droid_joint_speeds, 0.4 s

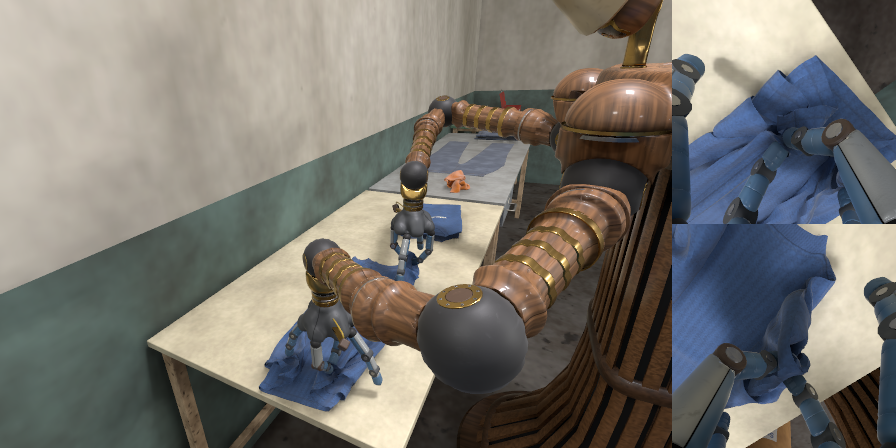R joints 30 98 -106 127 85 -72 -83, 490 -34 905, 1 1 -100, -100 1 -1, 1, tips 0 -12 176, 116 0 177, 0 8 173, -116 0 177. L joints 74 85 -105 117 78 -78 -46, 560 407 846, 0 0 -100, 1 100 0, 0, tips 0 12 175, 115 0 177, 1 -7 173, -116 0 177. Torso joints 292. Base. Camera 219 1002 1492, 42 -82 -39, -90 -43 -6

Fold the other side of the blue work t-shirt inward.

[0.01, -0.04, -0.02, -0.13, -0.01, 0.01, -0.13, 1.00, 0.000, 0.000, 0.000, 0.000, 0.000, 0.000, 0.000, 0.000, 0.000, 0.000, 0.000, 0.000, 0.00, 0.00, 0.00, 0.00, 0.00, 0.00, 0.00, 1.00, 0.000, 0.000, 0.000, 0.000, 0.000, 0.000, 0.000, 0.000, 0.000, 0.000, 0.000, 0.000, 0.000, 0.000, 0.000, 0.000]
